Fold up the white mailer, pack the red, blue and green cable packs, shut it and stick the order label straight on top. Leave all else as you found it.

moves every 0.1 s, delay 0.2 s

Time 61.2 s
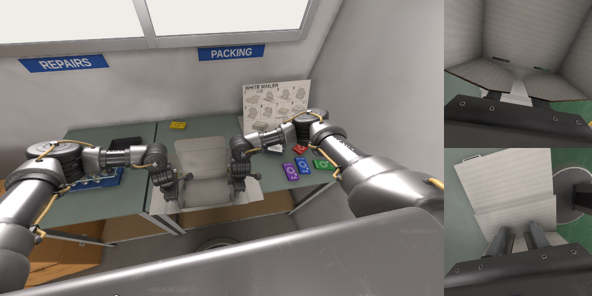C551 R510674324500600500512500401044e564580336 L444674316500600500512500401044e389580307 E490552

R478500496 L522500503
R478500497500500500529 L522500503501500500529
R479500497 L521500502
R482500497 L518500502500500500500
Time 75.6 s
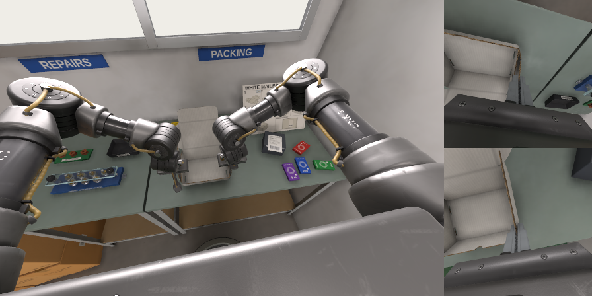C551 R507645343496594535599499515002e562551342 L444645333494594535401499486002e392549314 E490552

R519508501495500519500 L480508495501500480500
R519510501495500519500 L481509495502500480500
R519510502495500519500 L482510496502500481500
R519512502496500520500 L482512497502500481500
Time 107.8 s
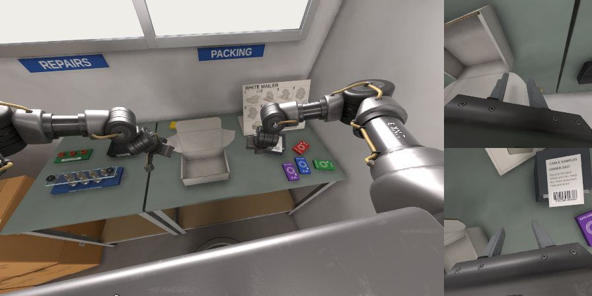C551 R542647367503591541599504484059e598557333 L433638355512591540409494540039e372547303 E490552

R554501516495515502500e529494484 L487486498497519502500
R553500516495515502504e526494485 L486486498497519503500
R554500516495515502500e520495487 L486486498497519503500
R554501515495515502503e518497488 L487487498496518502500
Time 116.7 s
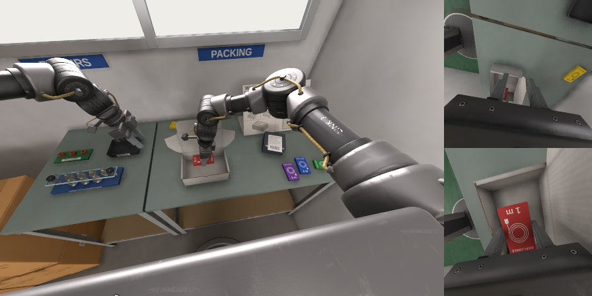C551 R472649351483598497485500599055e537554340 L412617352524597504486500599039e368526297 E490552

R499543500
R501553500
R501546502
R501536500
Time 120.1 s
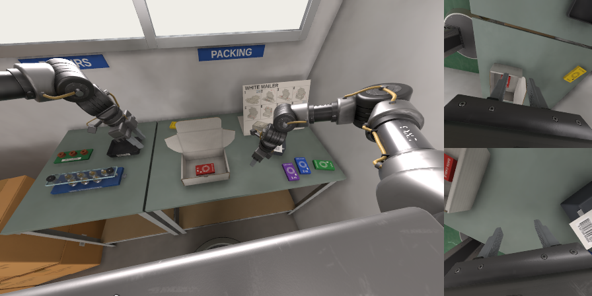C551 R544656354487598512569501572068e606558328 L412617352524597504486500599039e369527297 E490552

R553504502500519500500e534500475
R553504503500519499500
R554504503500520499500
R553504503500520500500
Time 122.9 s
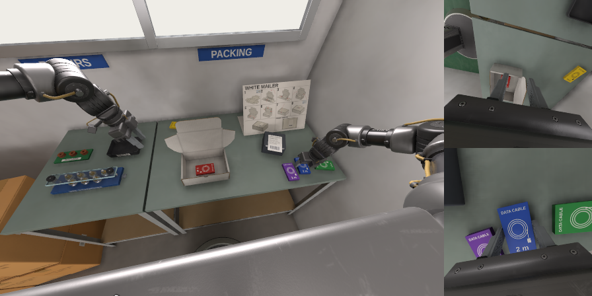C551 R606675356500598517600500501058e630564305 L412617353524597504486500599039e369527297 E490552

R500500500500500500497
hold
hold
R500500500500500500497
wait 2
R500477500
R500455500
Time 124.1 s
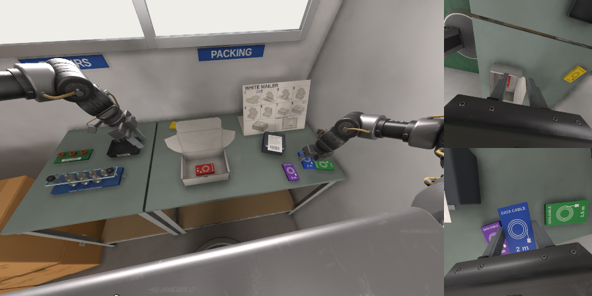C551 R605655356499598518600500502055e635555301 L412617353524597504486500599039e369527297 E490552

R447493498499481500500
R445497499500480500500
R446500497500480500500
R445499496500480500500e472499529
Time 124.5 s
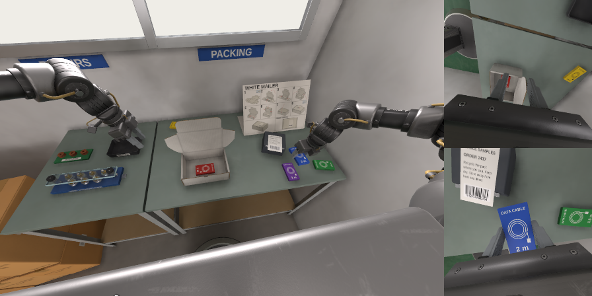C551 R586650356495598517596500526055e630553308 L412617352524597504486500599039e369526297 E490552

R445499496500480500500
R446499498500480500500
R445500497500480500500
R446500497500481500500
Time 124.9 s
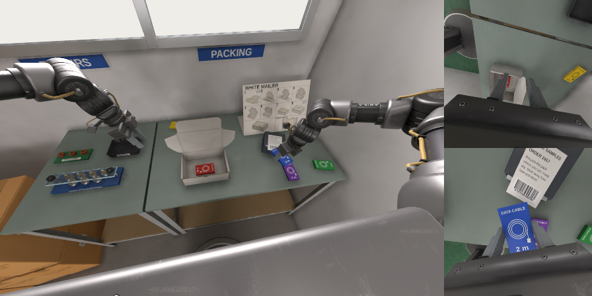C551 R563649355491598515585500553055e618553320 L412617353524597504486500599039e369526297 E490552

R446500497500481501500
R446499497500480501500e461499523
R446499497500480500500
R445499497500480500500
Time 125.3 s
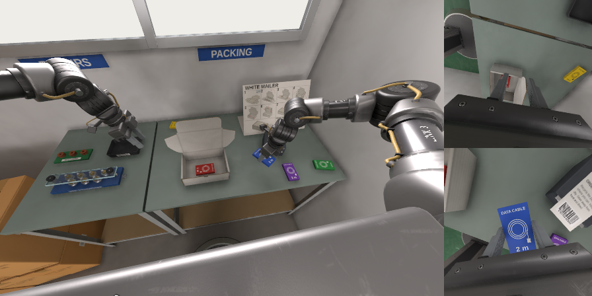C551 R541649354487598512567500574055e603554330 L412617352524597504486500599039e369526297 E490552

R445500497500480500500
R446500497500480501500
R446499497500480500500
R446499497500480500500
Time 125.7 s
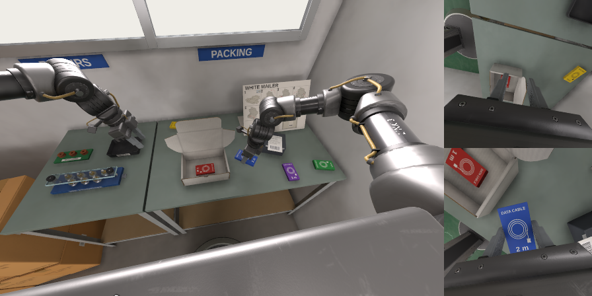C551 R519649353484598508544500590055e584555338 L412617352524597504486500599039e369526297 E490552

R446499497500481500500
R446500497500480501500e449499505
R446500496500480500500e447497502
R446499497500480500500e446498499
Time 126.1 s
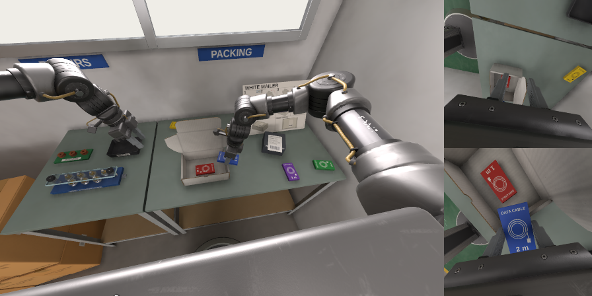C551 R497650352483598503517500599055e564555342 L412617352524597504486500599039e369527297 E490552

R447499497500481500500e445498496
R450498498500482501500
R467499498501488501500
hold
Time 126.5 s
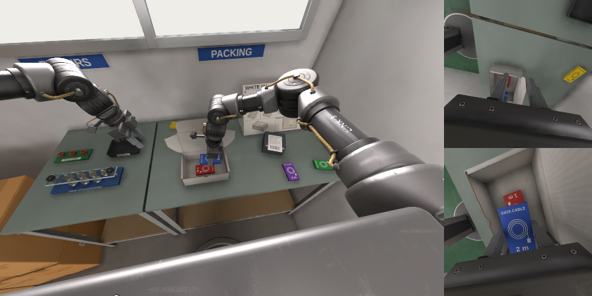C551 R475649352483598497489501599055e541554341 L412617352524597504486500599039e369526297 E490552

hold
hold
hold
R499519500
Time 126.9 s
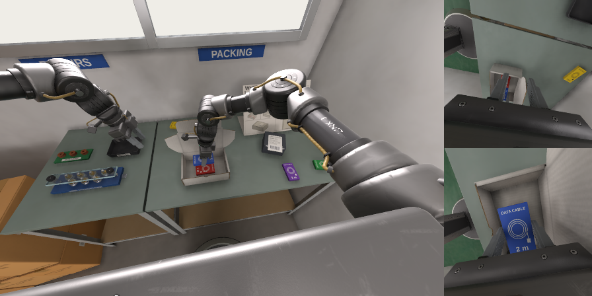C551 R472649351482598497485500599055e538554340 L412617352524597504486500599039e368527297 E490552

R499538500
R501545499
R501539500500500500500
R501529500
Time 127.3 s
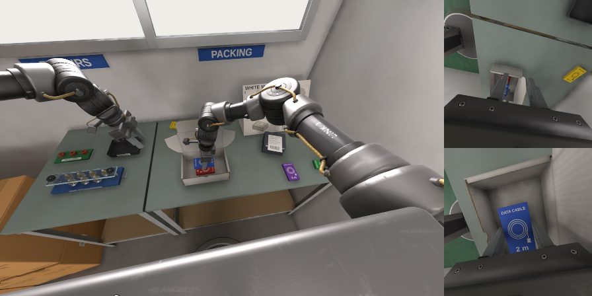C551 R472661351482598497485500599055e536563339 L412617352524597504486500599039e369527297 E490552

R501520500
R500510500
hold
hold
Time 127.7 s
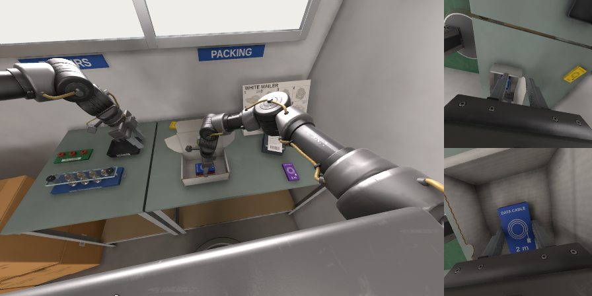C551 R472670352482598497485500599055e534569337 L412617353524597504486500599039e369527297 E490552

hold
R500501500500500500512
hold
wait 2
R501487500
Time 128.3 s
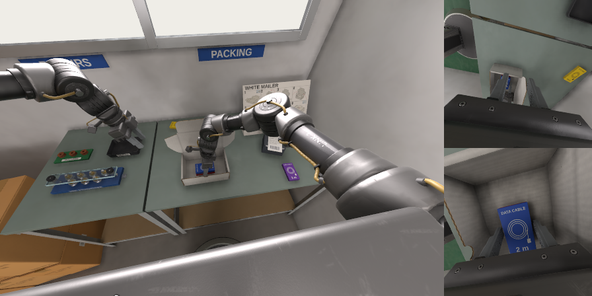C551 R472670352482598497485500599067e534569337 L412617352524597504486500599039e369527297 E490552

R501464499
R509449499
R523451496500501499500
R540467494500502498500
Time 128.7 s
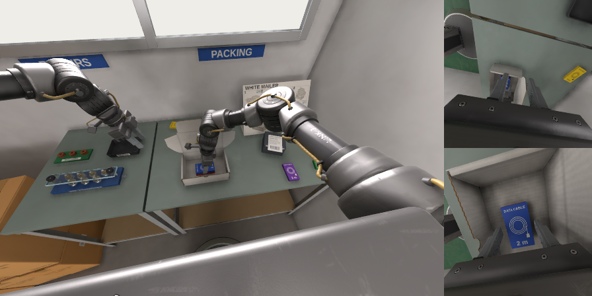C551 R473659351482598498485500599067e538561339 L412617352524597504486500599039e369527297 E490552

R552483493499502498500
R559493492499502498503
R561497492499503498500
R560498491500503498504
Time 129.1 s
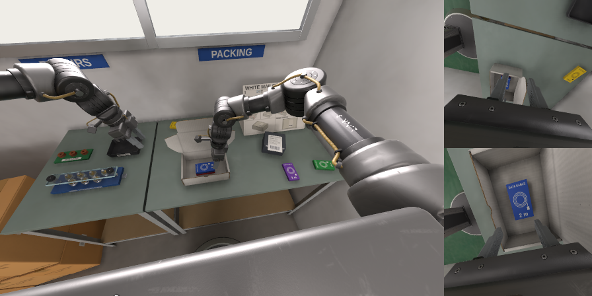C551 R492650348484599498488500599067e557553342 L412617352524597504486500599039e369527297 E490552

R560497491500502498500
R559497491500502498500e550491492
R559497492500503498500
R560498492499503498500
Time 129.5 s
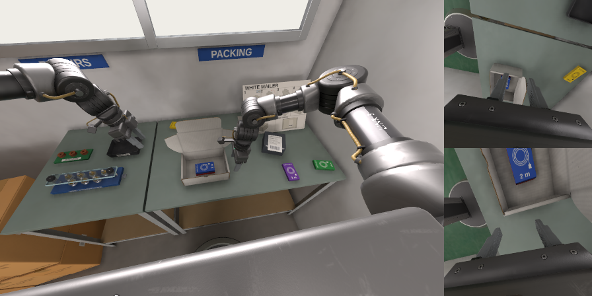C551 R516648345487599499492500600071e579551340 L412617353524597504486500599039e369526297 E490552

R560498492499502498503
R559498493500502498500
R560499495500503498500
R559502499500503498500
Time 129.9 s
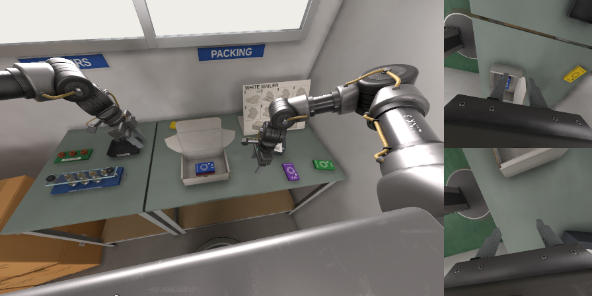C551 R541647341489599499495500600074e600548332 L412617352524597504486500599039e369526297 E490552

R558505504500502498500e540496474
R558508509500502497500
R558509512500503497503
R558510512500503498500
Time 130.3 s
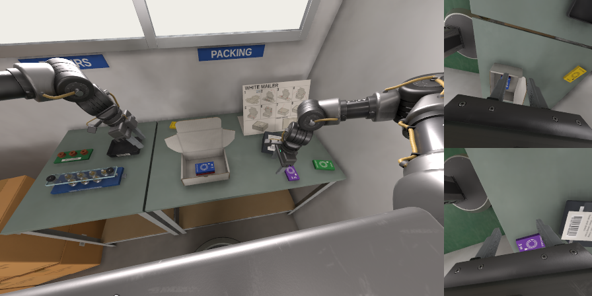C551 R565649342492600500499500600074e617548321 L412617353524597504486500599039e369527297 E490552

R557510512500503498500
R558510513500503498500
R557509513500502498500
R558509513500502498500
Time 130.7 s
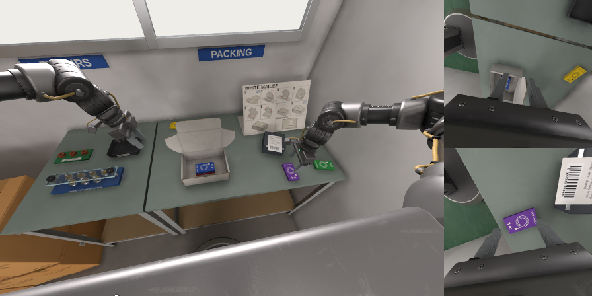C551 R588654347494600499503501600077e627550311 L412617353524597504486500599039e369527297 E490552

R557509512500503498503
R557510512501503498500
R558510513501503497500
R558510513
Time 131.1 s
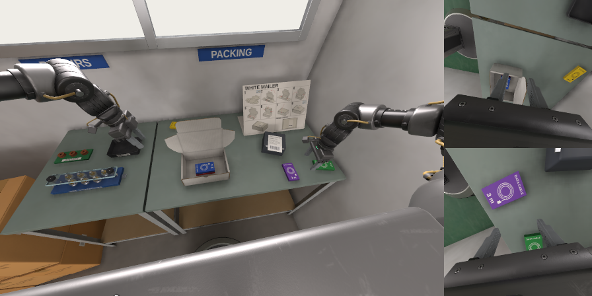C551 R612658351497600499506501600080e632551305 L412617352524597504486500599039e369527297 E490552

R557509512500502498500
R546507510500502498500
R523503506
hold
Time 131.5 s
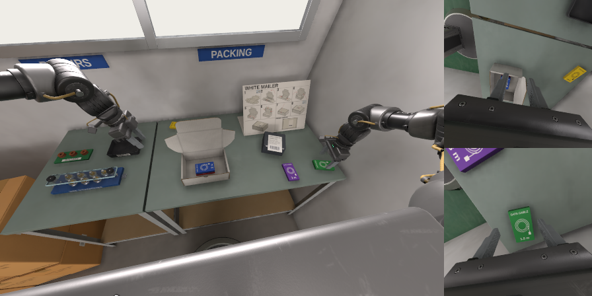C551 R634661356499600500510501600080e631555306 L412617352524597504486500599039e368527297 E490552

hold
hold
hold
hold
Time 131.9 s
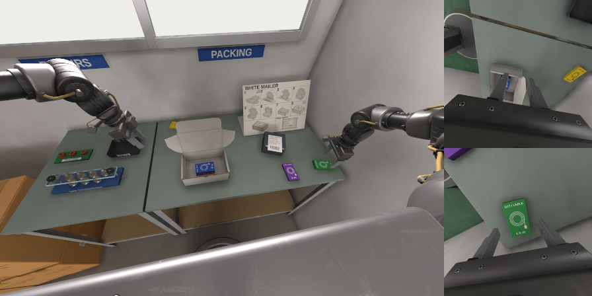C551 R636661356500600500510500600080e631555307 L412617353524597504486500599039e369527297 E490552

R501519500500501500497
R501535500
R501538500
R500526501501500500497
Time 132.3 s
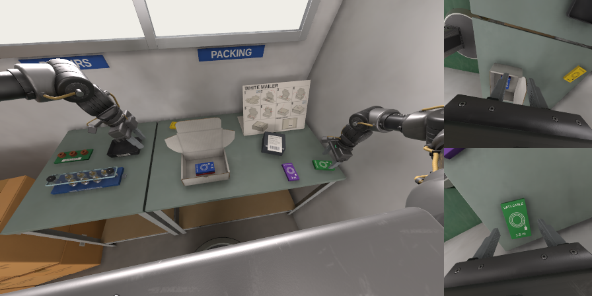C551 R636668356500600499511501599077e629559309 L412617353524597504486499599039e369527297 E490552

R500514500
R500503499501500499497
hold
R499499500500500500497
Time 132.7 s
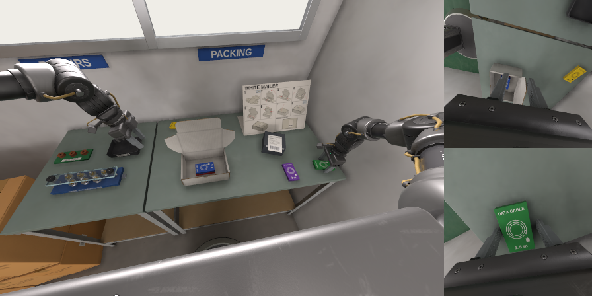C551 R636676356500600500511500599071e626564310 L412617352524597504486500599039e369527297 E490552

hold
R500501500500500500497
hold
R500499500500500500497
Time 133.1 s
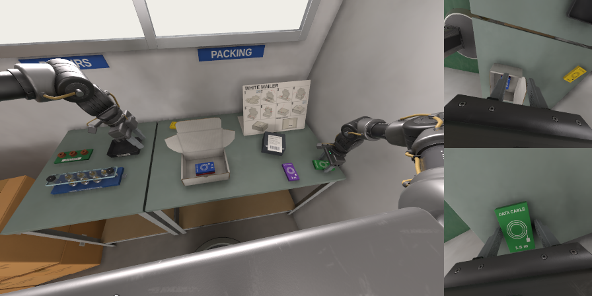C551 R636676356500600500510500599065e626564310 L412617352524597504486500599039e369527297 E490552

R500499500
R500500500500500500497
R500500500
R500500500500500500497
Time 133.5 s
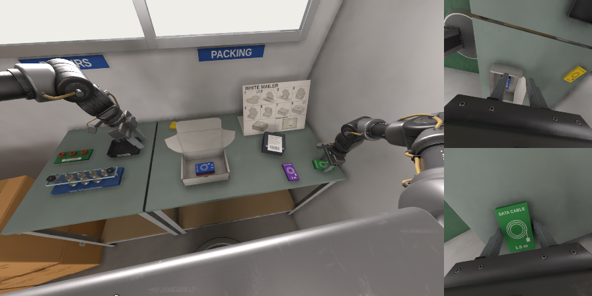C551 R636675356500600500511500599059e626564310 L412617353524597504486500599039e369527297 E490552

hold
R500500500500500500497
hold
R500500500500500500497
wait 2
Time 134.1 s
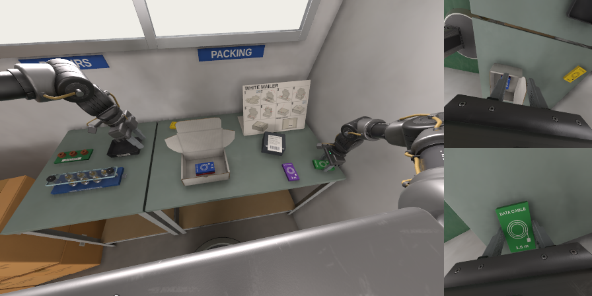C551 R636676356500600500511500599055e626564310 L412617352524597504486500599039e369527297 E490552

R496479500
R489460499500499500497
R472460499
R455476497500498500500e503483500
R446489497500497500500e495488508
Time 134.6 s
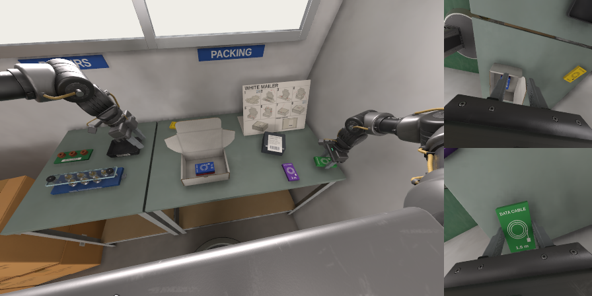C551 R631664356500600501510499600055e630556307 L412617353524597504486500599039e368527297 E490552

R444494498e491494512
R444496498499498500500
R444496497499497500500
R443495497500497501500
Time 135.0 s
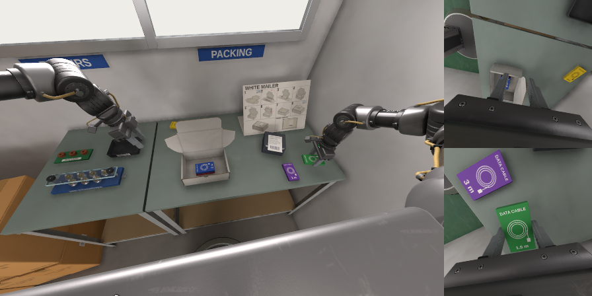C551 R609661355501600500507500600055e627553311 L412617352524597504486500599039e369526297 E490552

R443495497500498501500
R444495497500498500500
R443495497500497500500
R443496498500497500500e470499523
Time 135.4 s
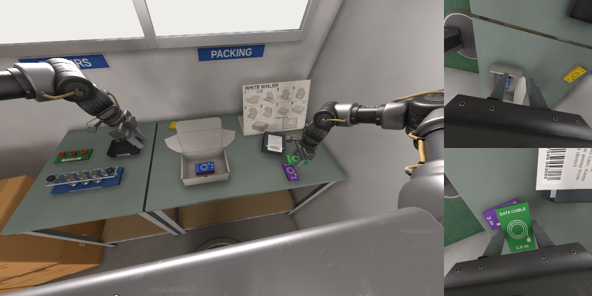C551 R586659355500600500503500600055e619553319 L412617353524597504486500599039e369526297 E490552

R444496498e466499524
R443495497499498501500e462500524
R444494497499497501500
R444495497500497500500
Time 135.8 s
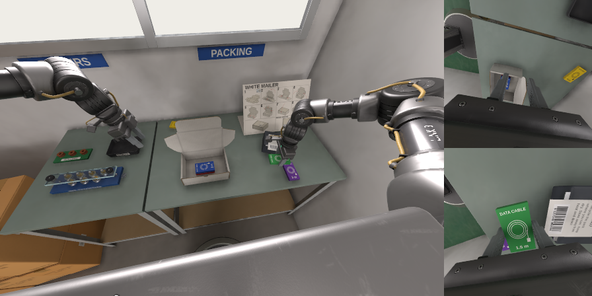C551 R563657354500600500500500600055e606553328 L412616352524597504486500599039e369526297 E490552

R445497497500497500500
R443495498500497500500
R444495498500498500500
R444495497500498500500
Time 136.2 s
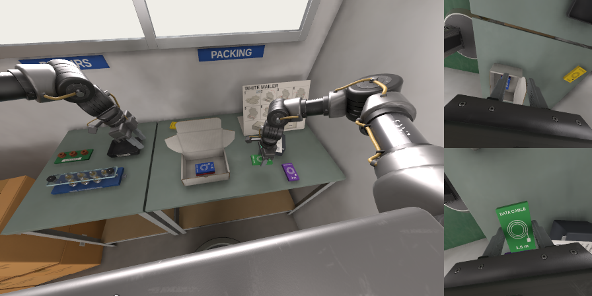C551 R540656354500600500495500600055e589555337 L412618352524597504486500599039e369527297 E490552

R445495497500498500500
R443495497500497501500e449498508
R444495497501497500500
R444495497501497500500
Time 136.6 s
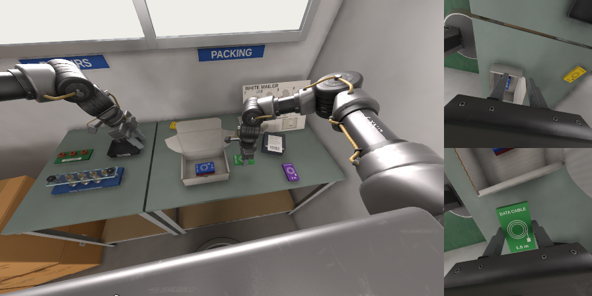C551 R517654353500600500492500600055e568555341 L412617352524597504486500599039e369527297 E490552

R444495498500498500500
R444496498500498500500
R443495497500498501500
R444495497500497501500
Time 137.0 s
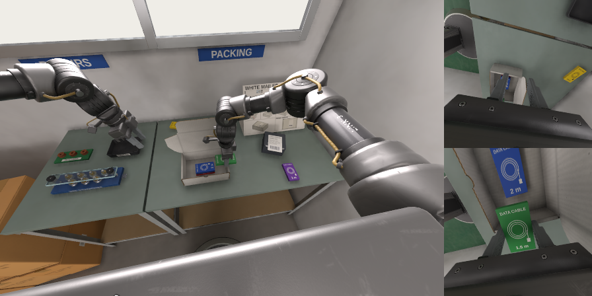C551 R494652352500600500489500599055e546555341 L412617352524597504486500599039e369527297 E490552

R448495497
R466497498501498500500
R487499499
hold
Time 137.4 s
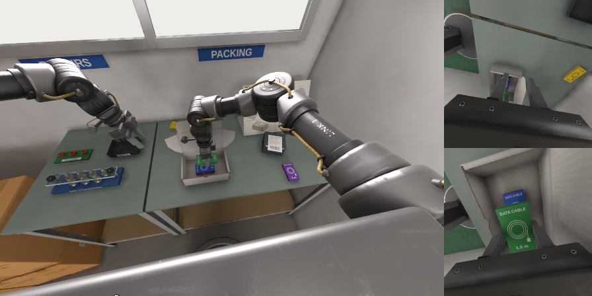C551 R474650351500600500486500599055e528555337 L412617352524597504486500599039e369527297 E490552

hold
hold
hold
R499516500
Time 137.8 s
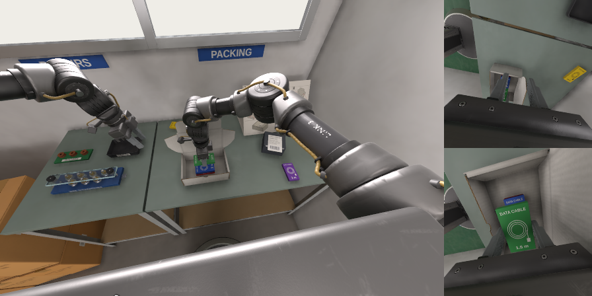C551 R474650352500600501485499599055e527555337 L412617352524597504486500599039e368527297 E490552

R500532500
R501538499
R500530500
R500522500
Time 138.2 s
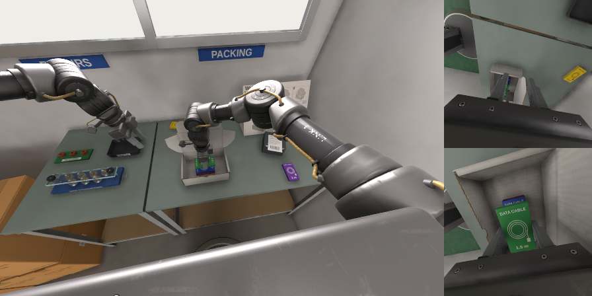C551 R474660352500600500485500599055e525562336 L412617352524597504486500599039e369527297 E490552

R500515500
R500508499
hold
hold
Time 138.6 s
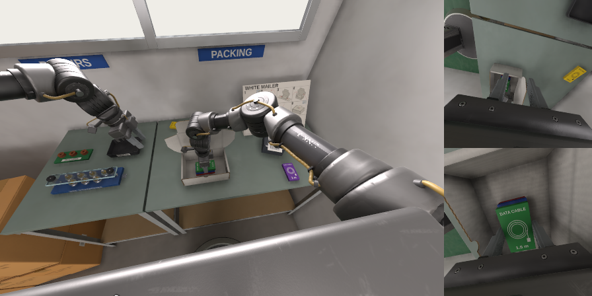C551 R474667352500600500485500599055e524567334 L412617353524597504486500599039e369527297 E490552

R500500500500500500512 L518500513
R500496500 L535500525499500501500
R501478501 L546500533
R506458503499501501509 L544500531
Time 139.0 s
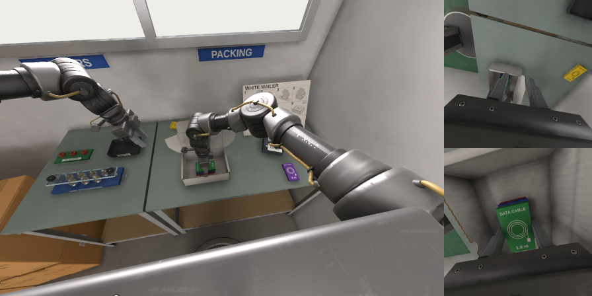C551 R474667352500600501485499599055e524567335 L419617357524597504486500599039e376527303 E490552

R517451503499500504500 L529500520
R529457504499500507506 L510499506
R540465506498500510500
R545472508497500512497
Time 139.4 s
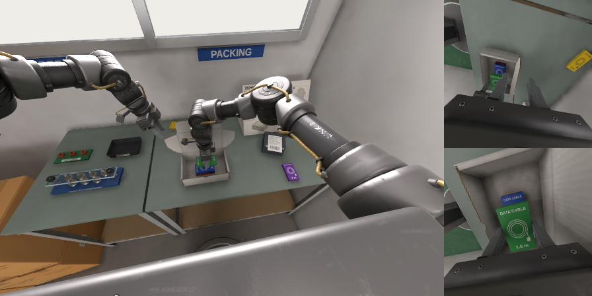C551 R479650353495600500486499599061e537555340 L430617365523597503486501599039e387528310 E490552

R549477509497500512500
R550478509497500513497
R549477509498500513500
R549477508498500512497
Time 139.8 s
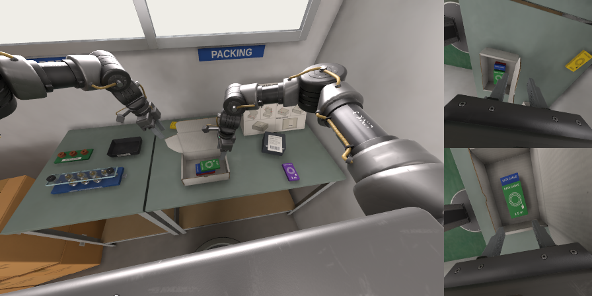C551 R498639356478597497486500599055e569550341 L430617365523597503486500599039e387528309 E490552

R548476508497500512500
R545477511497500512497
R532479523498500511500
R515482536498500509497
